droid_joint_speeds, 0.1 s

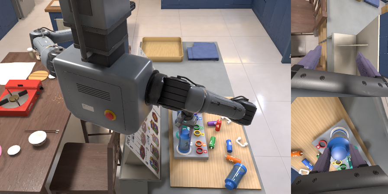R joints 48 48 -82 108 -75 -33 145, 344 -224 190, -1 0 -100, 2 100 0, 51. L joints 76 63 -86 96 -48 -12 -46, 609 327 389, 52 -22 -83, 19 -91 36, 94. Torso joints 667. Base. Camera -638 -470 1304, 68 34 -65, 43 -90 -2

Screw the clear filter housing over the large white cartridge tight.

[0.08, 0.09, -0.13, 0.05, 0.18, 0.08, -1.97, 0.46, 0.00, 0.00, 0.00, 0.00, 0.00, 0.00, 0.00, 0.00, 0.000, 0.000, 0.000, 0.00]
